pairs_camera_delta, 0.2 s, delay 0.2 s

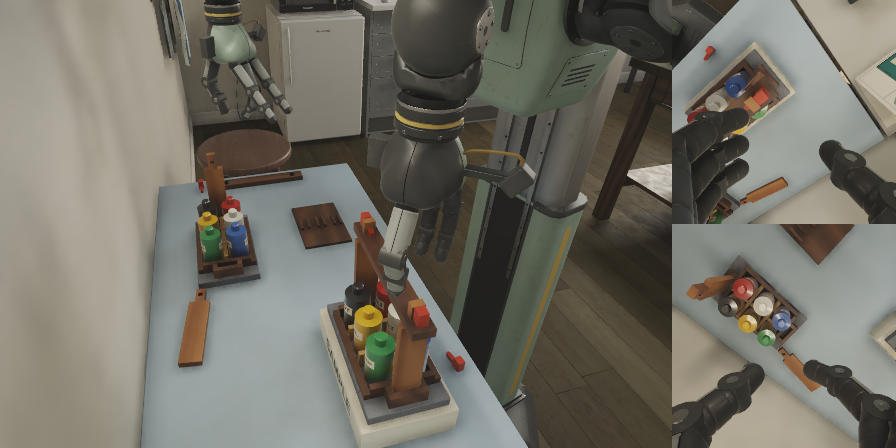R -185 -212 848, -1 83 56, 89 27 -38, 30, tips 0 -24 145, 23 100 131, 0 23 147, -23 99 133. L 79 38 491, -1 83 56, -47 49 -73, 54, tips 0 37 145, 23 -35 147, 0 -35 147, -23 -35 147. Base. Camera 657, 0 -82 -57

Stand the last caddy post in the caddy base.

R: position x=-5 y=-24 z=+4 rotation rx=+0.8 ry=-0.6 rz=-0.8 grip=+1 thumb thumb_x=+0 thumb_y=+0 thumb_z=+0 index index_x=+0 index_y=+3 index_z=-3 middle middle_x=+0 middle_y=-1 middle_z=+0 ring ring_x=+0 ring_y=+4 ring_z=-4 | L: position x=+0 y=+4 z=+2 rotation rx=+0.8 ry=-36.4 rz=-24.6 grip=-1 thumb thumb_x=+0 thumb_y=+0 thumb_z=+0 index index_x=+0 index_y=+0 index_z=+0 middle middle_x=+0 middle_y=+0 middle_z=+0 ring ring_x=+0 ring_y=+0 ring_z=+0 | base forward=+0 left=+0 turn_left=+0.0
